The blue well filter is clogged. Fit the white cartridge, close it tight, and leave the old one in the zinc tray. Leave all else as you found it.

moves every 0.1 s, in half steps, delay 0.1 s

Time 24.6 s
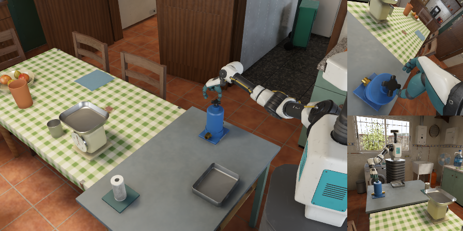C539 R544754607500600499412500548057t513508624i523580625m506581625r490540566l479539559e607710528

R500494496t500506500
Rt501506500
Rt502506500
hold
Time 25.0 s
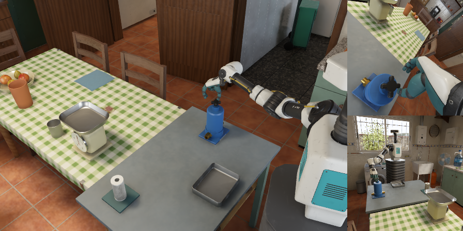C539 R544754607500600500412500547054t512512624i523580625m506581625r490540566l479539559e606710528

R493496495t502505500
R479496498t502504500
R468494493t503503500
R465494485
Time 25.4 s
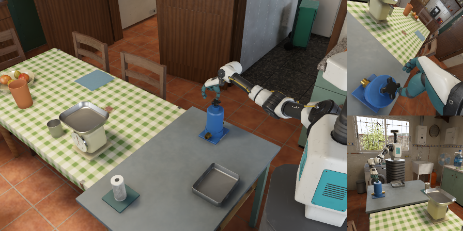C539 R542754607500600500412500547051t513514624i523580625m506581625r490540566l479539559e604710528

R470496474
R477496466t503503500
R489496460
R500496459t503501500
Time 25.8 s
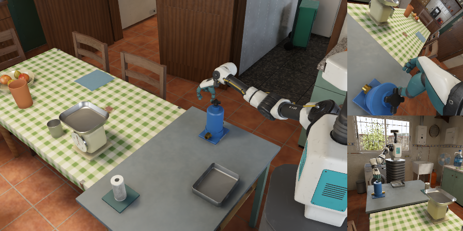C539 R536754604500600500412500547050t514515624i523580625m506581625r490540566l479539559e600711526

R515496461
R524496465t503497501
R533496473t503496501
R538498483t502494501
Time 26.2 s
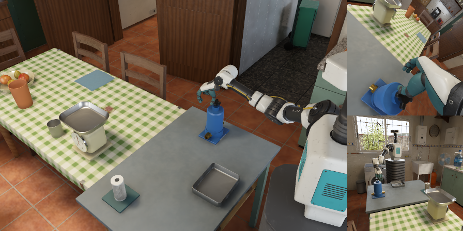C539 R537754596500600500412500547047t516518624i523580625m506581625r490540566l479539559e609717525

R540498498t500494500
R538496508t499494500
R532496518500492500500t498495500
R523496523500478500500t497497500
